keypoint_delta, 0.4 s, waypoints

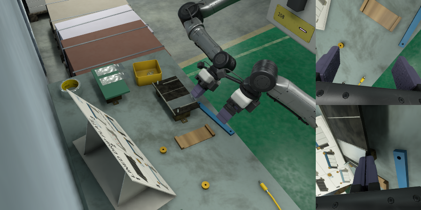R 146 874 894, -64 70 -31, 63 71 31, 0. L 227 724 655, -39 92 4, 64 25 73, 94. Base. Camera 1806, -1 72 69, 100 1 0

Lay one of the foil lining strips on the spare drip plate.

R502499500476475489526529514 L501500500 B500500500
